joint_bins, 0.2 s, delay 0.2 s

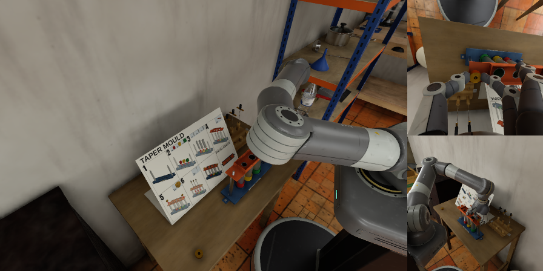R joints -38 74 -93 134 43 109 157, 395 -156 187, 5 14 -99, 29 94 15, 20, tips 0 -22 175, 30 95 176, 0 21 178, -30 95 176. Torso joints 817. Base. Camera 380 552 822, 30 -65 -69, -91 -41 -1

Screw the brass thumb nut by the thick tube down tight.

128 111 136 124 125 105 71 47 128 125 128 128 128 128 128 131 128 128 128 128 128 128 128 128
